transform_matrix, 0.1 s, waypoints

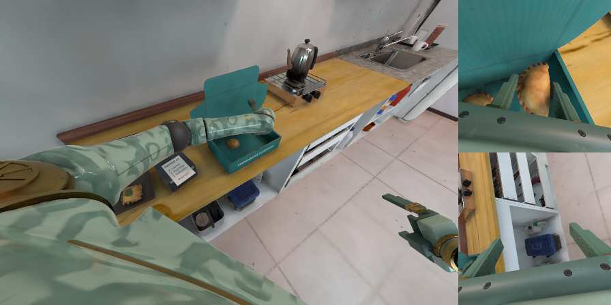R 453 -318 107, 71 19 -68, -38 -70 -61, 110. L 655 206 79, 62 36 -70, 52 -85 2, 53. Base. Head 28 50. Camera 109 36 552, 57 30 -77, 47 -88 0
right matrix: 0.588 -0.385 0.711 0.453 -0.691 -0.696 0.195 -0.318 0.420 -0.606 -0.675 0.107; gripper: 0.110
left matrix: 0.588 0.521 0.619 0.655 0.374 -0.853 0.363 0.206 0.717 0.018 -0.696 0.079; gripper: 0.053
base: 0.000 0.000 0.000
head: 0.489 0.872

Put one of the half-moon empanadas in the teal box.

right matrix: 0.586 -0.390 0.710 0.452 -0.695 -0.692 0.193 -0.318 0.416 -0.607 -0.677 0.107
left matrix: 0.588 0.522 0.618 0.655 0.377 -0.853 0.362 0.205 0.716 0.020 -0.698 0.041; gripper: 0.052
base: 0.000 0.000 -0.001
head: 0.484 0.872
